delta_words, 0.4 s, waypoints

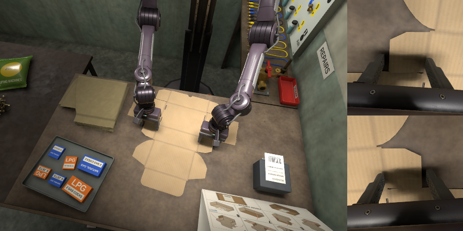R -91 837 406, 0 99 -17, -96 5 28, 70. L 182 838 326, -9 99 -14, -96 -5 29, 69. Base. Camera 857, 3 87 48, 100 -3 0

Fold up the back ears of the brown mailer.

R right 16 up 9 near 4 tipaway 0 L left 16 up 9 away 4 cw 1 tipleft 1 B500500500
